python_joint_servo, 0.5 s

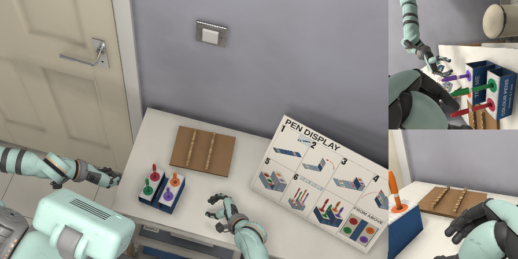R joints 11 55 -20 118 81 -47 50, 427 -178 89, -9 70 -71, 99 13 0, 27, tips 12 19 105, 18 59 105, 3 59 105. L joints 43 76 -52 143 55 -40 -17, 385 121 167, 68 -15 -72, 19 98 -2, 14, tips 13 -20 105, 13 -57 105, 5 -37 62. Torso joints 231. Base. Camera -126 -296 1678, 44 15 -89, 38 -92 3
right.servo_j([0.192, 0.956, -0.343, 2.064, 1.414, -0.816, 0.872])
right.gripper.move(0.027)
right.move_thumb(0.012, 0.019, 0.105)
right.move_index(0.018, 0.059, 0.105)
right.move_middle(0.003, 0.059, 0.105)
left.servo_j([0.746, 1.325, -0.911, 2.499, 0.956, -0.690, -0.301])
left.gripper.move(0.014)
left.move_thumb(0.013, -0.020, 0.105)
left.move_index(0.013, -0.057, 0.105)
left.move_middle(0.005, -0.037, 0.062)
torso.move(0.231)
base.move(0.000, 0.000, 0.000)

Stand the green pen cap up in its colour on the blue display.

finish()
